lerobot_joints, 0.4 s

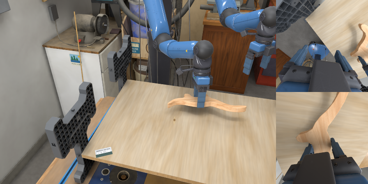R joints 2 24 89 -5 -102 -67, 608 -252 1061, 18 -9 -98, 87 -44 21, 58. L joints -20 47 68 0 -115 20, 638 15 1165, 0 0 -100, 0 -100 0, 94. Torso joints 845. Camera 1202 -828 1677, -73 36 -58, 45 89 -2
{"right_j1.pos": 1.8, "right_j2.pos": 23.8, "right_j3.pos": 88.9, "right_j4.pos": -5.2, "right_j5.pos": -101.8, "right_j6.pos": -66.6, "right_grip.pos": 61, "left_j1.pos": -19.8, "left_j2.pos": 46.7, "left_j3.pos": 68.5, "left_j4.pos": 0.0, "left_j5.pos": -115.2, "left_j6.pos": 19.8, "left_grip.pos": 100, "t1.pos": 845.0}

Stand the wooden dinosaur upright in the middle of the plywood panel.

{"right_j1.pos": -0.2, "right_j2.pos": 16.8, "right_j3.pos": 98.4, "right_j4.pos": -14.5, "right_j5.pos": -89.5, "right_j6.pos": -62.5, "right_grip.pos": 51, "left_j1.pos": -19.8, "left_j2.pos": 46.7, "left_j3.pos": 68.5, "left_j4.pos": 0.0, "left_j5.pos": -115.2, "left_j6.pos": 19.8, "left_grip.pos": 100, "t1.pos": 845.0}
